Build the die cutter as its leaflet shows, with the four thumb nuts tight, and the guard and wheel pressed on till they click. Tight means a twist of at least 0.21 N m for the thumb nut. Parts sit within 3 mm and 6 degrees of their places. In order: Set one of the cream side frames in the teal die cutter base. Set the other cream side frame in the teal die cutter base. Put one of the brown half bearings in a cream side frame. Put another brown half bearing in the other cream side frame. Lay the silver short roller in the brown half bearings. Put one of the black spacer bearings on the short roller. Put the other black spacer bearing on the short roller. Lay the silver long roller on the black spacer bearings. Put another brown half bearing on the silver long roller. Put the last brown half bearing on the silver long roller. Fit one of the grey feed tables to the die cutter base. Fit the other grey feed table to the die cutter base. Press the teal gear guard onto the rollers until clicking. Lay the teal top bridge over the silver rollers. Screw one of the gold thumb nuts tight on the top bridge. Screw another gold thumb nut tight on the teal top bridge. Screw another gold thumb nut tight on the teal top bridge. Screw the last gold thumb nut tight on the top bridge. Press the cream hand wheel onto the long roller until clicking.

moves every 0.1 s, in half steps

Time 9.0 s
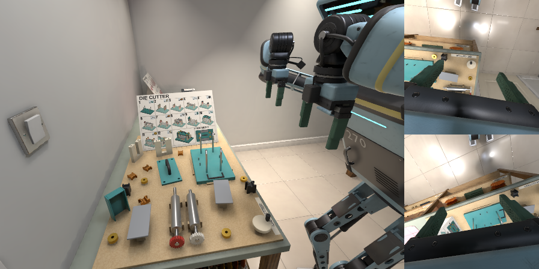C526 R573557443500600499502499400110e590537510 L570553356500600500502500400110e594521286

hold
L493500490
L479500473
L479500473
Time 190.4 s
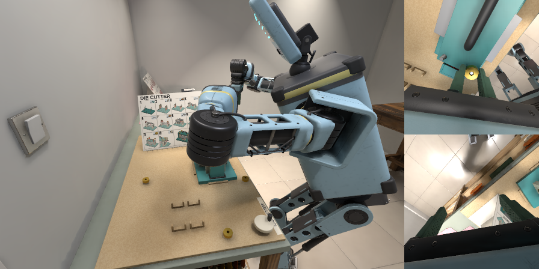C526 R547583507500600499465499406110e586561564 L520598416499600500591501541025e505544340

L499500498498504501500
hold
hold
L499500498500450500514
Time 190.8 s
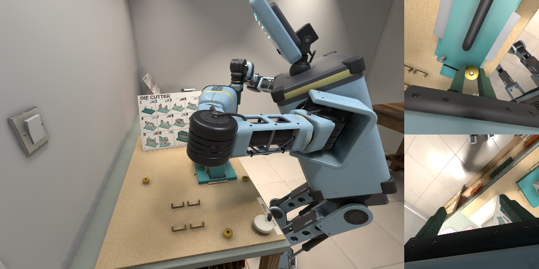C526 R547583507500600499465499406110e586561564 L520598416499600500593501537025e505544340

L501500497500400500510e503486501
L502500499500384500500
L501500502500384500500
L500502500500382500500e499492503
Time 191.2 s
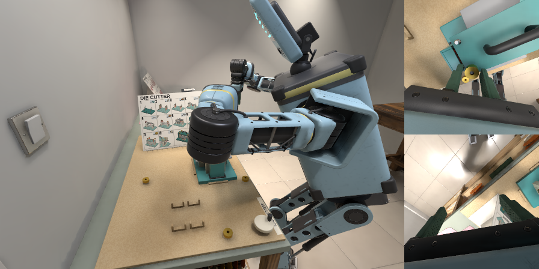C526 R547583507500600499465499406110e587561564 L520598416499600500537500593035e505542340

L500500500500382500500
L500500500500384500500e502488499
L500500500502384499500
L498500501502384499500e504488499
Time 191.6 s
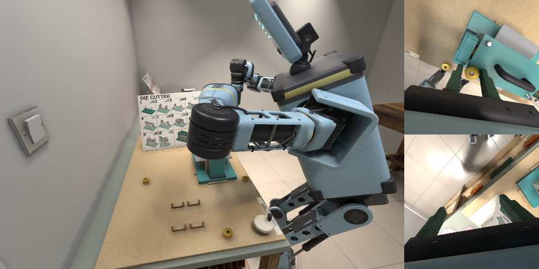C526 R547583507500600499465499406110e587561564 L520598416499600500450500587035e506540340

L500500500500384500500
L500500500500384500500
L500500500500384500500e502488499
L500500500500382500500
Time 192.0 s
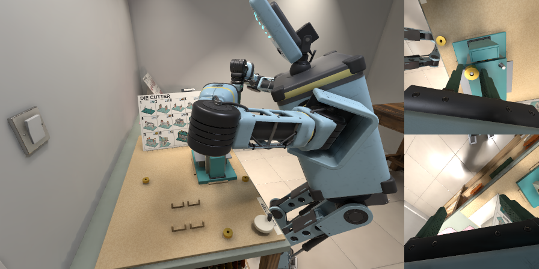C526 R547583507500600499465499406110e587561564 L520598416499600499404500527035e506538340

L500500500500384500500e503486501
L500500500502384499500
L500498500503384501500
L500500500500384500500e503486501
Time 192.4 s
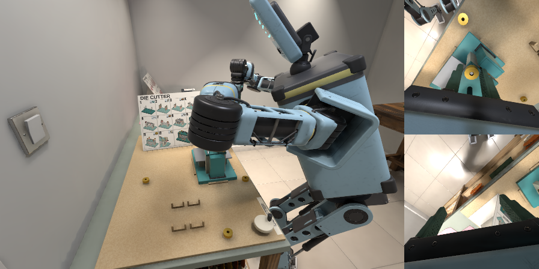C526 R547583507500600499465499406110e587561564 L520598416499600500426499433035e507536340

L500500500500382500500
L501500502502384499500e504486501
L500500500502384499500
L500498500500384500500
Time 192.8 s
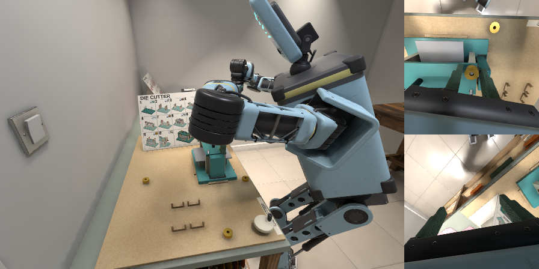C526 R547583507500600499465499406110e587561564 L520598416499600500495500400035e507533340

L500500500500384500500e503486503
L500500500500384500500
L502500499500392500478e504484501
L500500500503432501500
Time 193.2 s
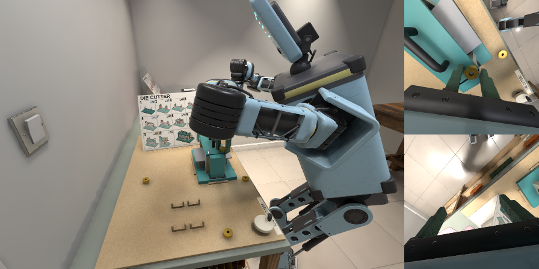C526 R547583507500600499465499406110e587561564 L520598416500600499580500440033e508529341

hold
L500500500500498500500
L500500500500508500500
L500500500500550500500
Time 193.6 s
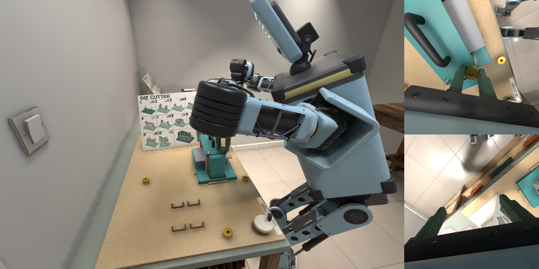C526 R547583507500600499465499406110e587561564 L520598416499600500585501447027e508529341

L500500500498594501500
L500500500498612501500e496510501
L500500500498616501500
L500500500498618501500e497508499
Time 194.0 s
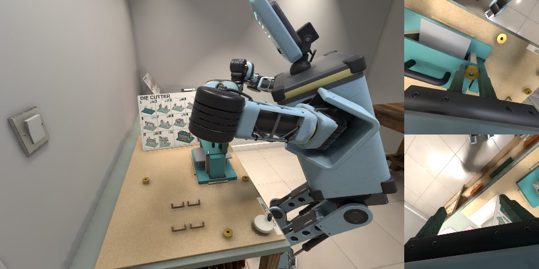C526 R547583507500600499465499406110e587561564 L520598416499600500521500402026e507532340

L500500500497616499500
L500500500497616499500
L500500500500616500500e497512499
L500500500500616500500
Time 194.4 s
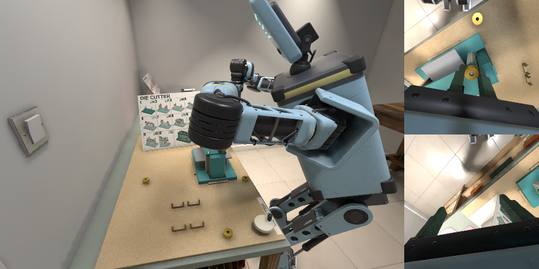C526 R547583507500600499465499406110e587561564 L520598416500600500446499416026e507535340

L500500500498618501500
L500500500498616501500e497508499
L500500500498616501500
L500500500500618500500
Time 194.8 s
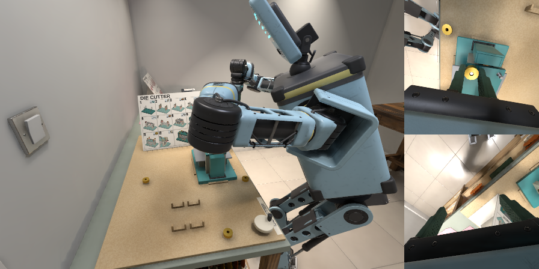C526 R547583507500600499465499406110e586561564 L520598416499600499401499489026e506537340

L500500500500616500500e499508503
L500500500498616501500
L500500500498616501500
L502500499500616500500e500510500
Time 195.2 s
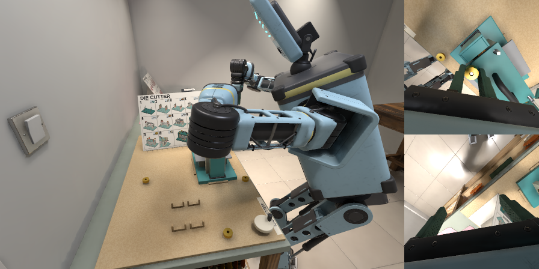C526 R547583507500600499465499406110e587561564 L520598416499600499437500578026e506540340

L502500499500618500500
L502500499497618499500e498506501
L502500499497616499500
L502500499498616501500
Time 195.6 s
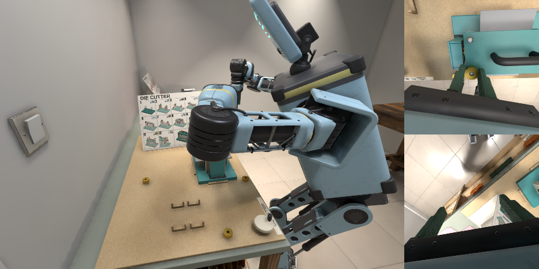C526 R547583507500600499465499406110e587561564 L520598416499600499522501598026e505542340

L502500499500608500500e499506498
L502500499500568500500
hold
L501500497500504500500
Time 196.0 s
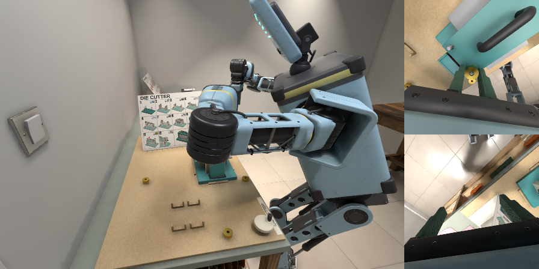C526 R547583507500600499465499406110e587561564 L520598416499600500568501574026e505543340

hold
hold
L501500497497526499500
L501500497497550499500
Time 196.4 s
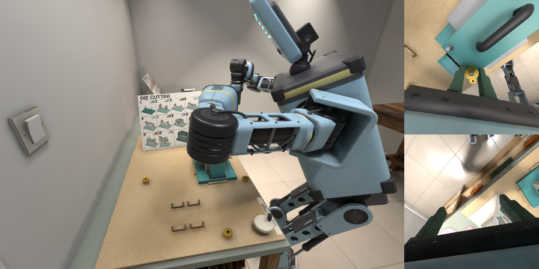C526 R547583507500600499465499406110e587561564 L520598416499600500574501568026e505543340

L501500497498546501500
L501500497500534500500
L501500497500518500500
hold
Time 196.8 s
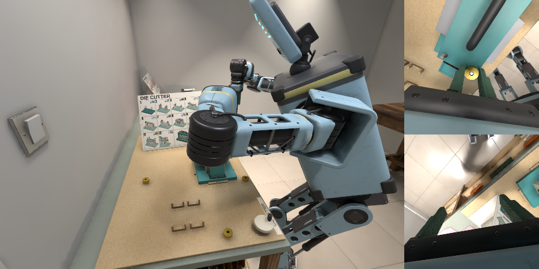C526 R547583507500600499465499406110e587561564 L520598416499600500588501547026e505544340

hold
L499500498498520501500
L499500498498538501500e500494500
L499500498500534500500
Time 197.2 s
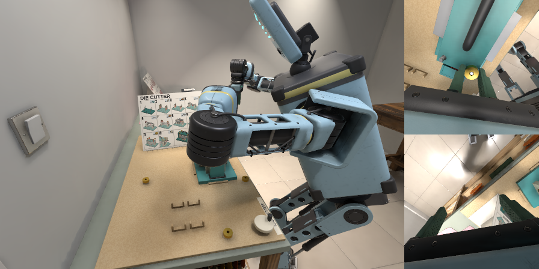C526 R547583507500600499465499406110e587561564 L520598416499600500593501538026e505544340

L500500500500524500500
L500500500500514500500
hold
hold
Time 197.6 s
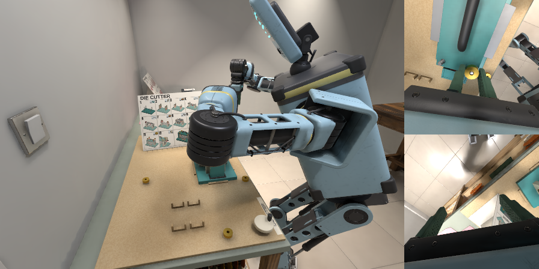C526 R547583507500600499465499406110e587561564 L520598416499600500597501524027e505544340

L500500500498528501500
L500500500498552501500
L500500500500548500500
L500500500500534500500
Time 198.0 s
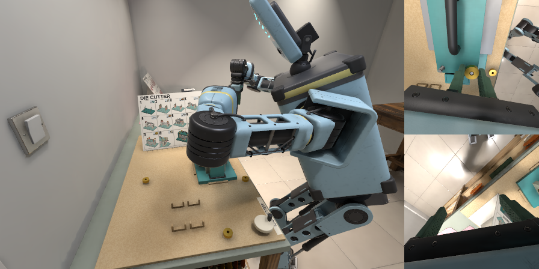C526 R547583507500600499465499406110e587561564 L520598416499600500600501496027e505545340

L500500500500518500500
hold
hold
L500500500500450500514e501490497
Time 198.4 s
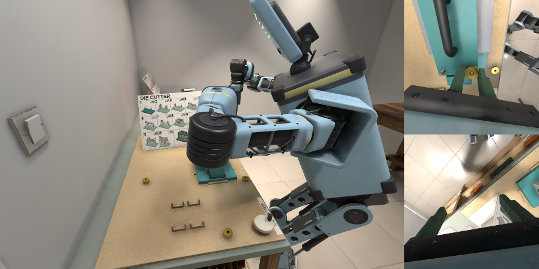C526 R547583507500600499465499406110e587561564 L520598416499600500599501488026e505545340

L500500500500402500509
L500500500502386499500
L500502500502386499500e502492499
L500500500500386500500
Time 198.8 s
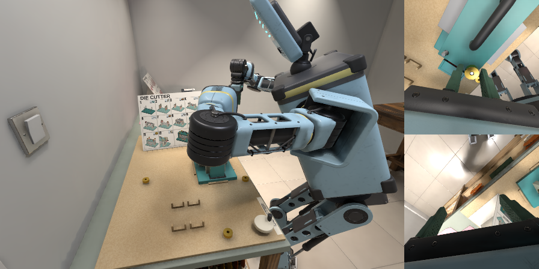C526 R547583507500600499465499406110e587561564 L520598416500600500578500563035e505543340

L500500500500394500479
L500498500501434502500
hold
hold
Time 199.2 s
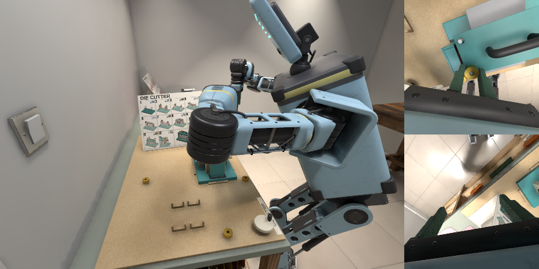C526 R547583507500600499465499406110e586561564 L520598416499600500537501593027e505543340

L500500500500504500500
L500500500500526500500e501498502
L500500500500550500500
L500500500500548500500
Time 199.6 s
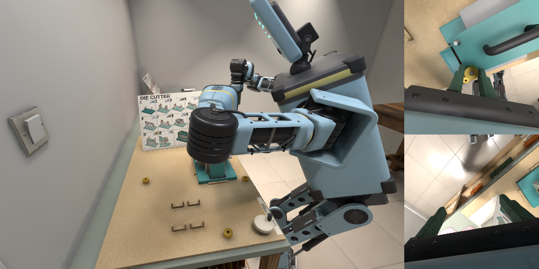C526 R547583507500600499465499406110e587561564 L520598416499600500553501585027e505543340

L500500500500534500500
L500500500500520500500
hold
hold
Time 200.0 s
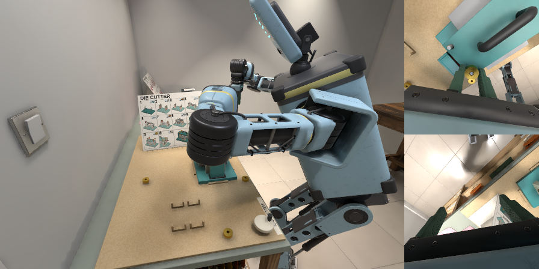C526 R547583507500600499465499406110e587561564 L520598416499600500567501575027e505544340

L500500500498526501500
L500500500498550501500e499500503
L500500500500546500500
L500500500500532500500
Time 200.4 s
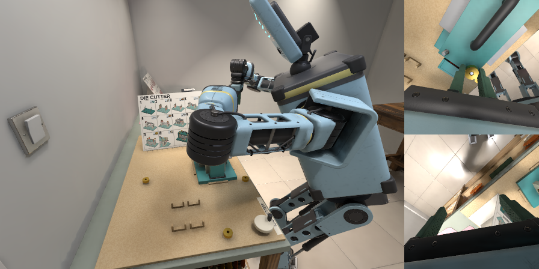C526 R547583507500600499465499406110e587561564 L520598416499600500584501555025e505544340

L500500500500518500500
hold
L500500500500504500500
hold
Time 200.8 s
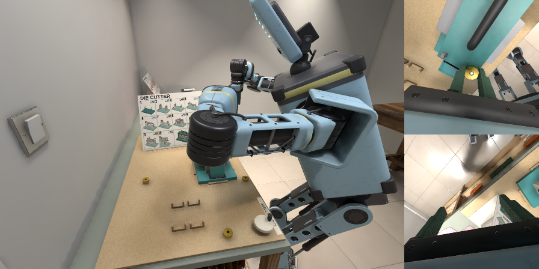C526 R547583507500600499465499406110e587561564 L520598416499600500587501549025e505544340

L500500500500502500515
L500500500500502500513
hold
hold
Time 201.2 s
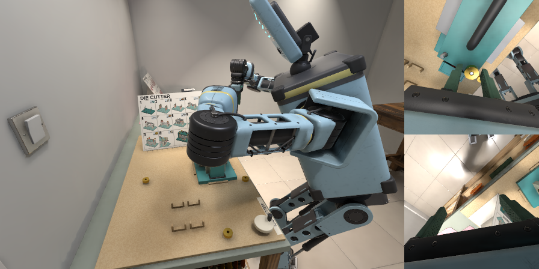C526 R547583507500600499465499406110e587561564 L520598416499600500588501548038e505544340

L500494500
L500466500
Re500498500 L494438500500496500514e506464498
L476426497500474500500e511456496
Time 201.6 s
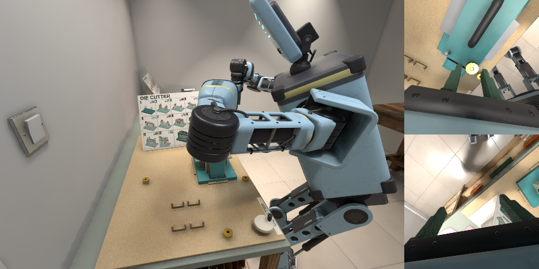C526 R547583507500600499465499406110e587561564 L519591416499600500587501549046e506540340

L458428494499446498500
L439450492499422498500
L424476490500406500500
L419490489500400500500e505492496
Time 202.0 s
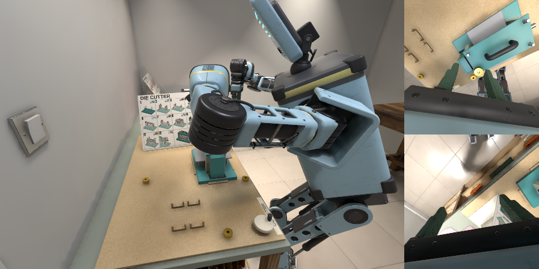C526 R547583507500600499465499406110e587561564 L506580415500600500548500588052e508536338

L419498487498400501500e504490499
L419500489498400501500e501494502
L417500490500402500500e498496507
L417502490501402502500e497496509
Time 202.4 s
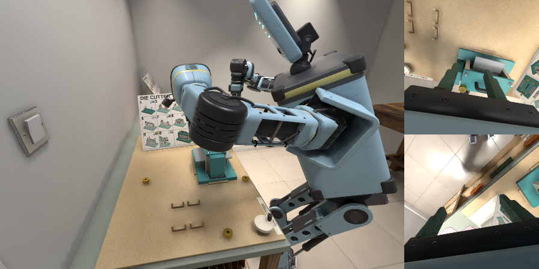C526 R547583507500600499465499406110e587561564 L488579412501600499473501596052e508534338

L419502489499400503500e494498514
L419502489500400500500e493494519
L417502490500400500500
L417500490499400503500
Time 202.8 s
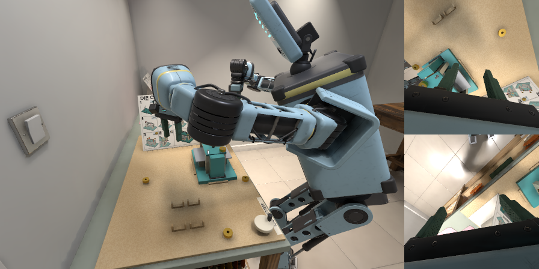C526 R547583507500600499465499406110e587560564 L470579410501600500414501550052e506533342

L417502490499400503500
L418504492501400502500e488498537
L422510491501402502500e486500542
L428526491498402501500e486506544
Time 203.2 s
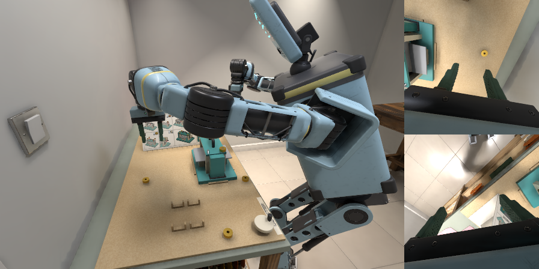C526 R547583507500600499465499406110e587561564 L452580408501600500403501476052e503534351

L437544492498402501500e487516540
L453562496501404502500e485528528
L470580497501414502500e490534514
L487598498499448503500e492538502
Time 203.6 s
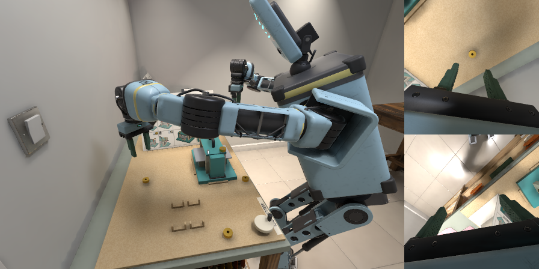C526 R547583507500600499465499406110e587561564 L441591407501600500437500422052e501539357

L496606499e493548498
L500594500e495544497
L500570500e497530499
L500536500e498516501
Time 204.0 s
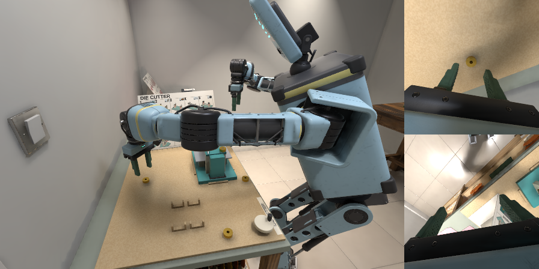C526 R546583507500600499465499406110e587561564 L440614406500600499450500414052e499548357

L500510500e500504500
hold
L502500499
hold
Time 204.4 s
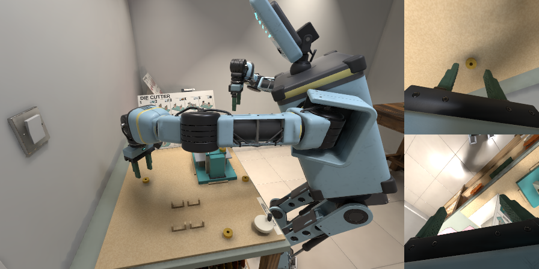C526 R547583507500600499465499406110e587561564 L440615406500600500449500414052e499548357

L500504500
L501522502
L501544502
L501550502
